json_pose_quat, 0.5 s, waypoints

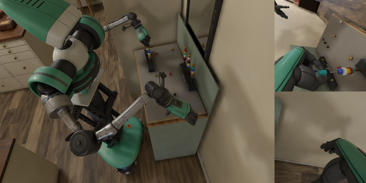R 579 -173 1158, 0 0 -100, 100 0 0, 96, tips 15 -12 123, 21 106 124, 4 106 125, -13 107 122, -28 104 102. L 300 437 1064, 47 14 -87, -29 96 0, 3, tips 15 -34 124, 16 -60 125, 6 -45 64, -10 -43 57, -21 -41 52. Base. Camera 580 -575 1865, -25 57 -78, 96 23 -14
{"right": {"position": [0.579, -0.173, 1.158], "rotation": [0.000, -0.707, -0.707, 0.001], "gripper": 0.096, "thumb": [0.015, -0.012, 0.123], "index": [0.021, 0.106, 0.124], "middle": [0.004, 0.106, 0.125], "ring": [-0.013, 0.107, 0.122], "little": [-0.028, 0.104, 0.102]}, "left": {"position": [0.300, 0.437, 1.064], "rotation": [0.249, -0.142, 0.957, 0.037], "gripper": 0.003, "thumb": [0.015, -0.034, 0.124], "index": [0.016, -0.060, 0.125], "middle": [0.006, -0.045, 0.064], "ring": [-0.010, -0.043, 0.057], "little": [-0.021, -0.041, 0.052]}, "base": [0.000, 0.000, 0.000]}

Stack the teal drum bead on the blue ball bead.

{"right": {"position": [0.578, -0.173, 1.158]}, "left": {"position": [0.299, 0.436, 1.051], "rotation": [0.261, -0.147, 0.954, 0.019], "gripper": 0.000, "thumb": [0.016, -0.041, 0.122], "index": [0.017, -0.053, 0.123], "ring": [-0.010, -0.043, 0.056], "little": [-0.021, -0.040, 0.052]}}
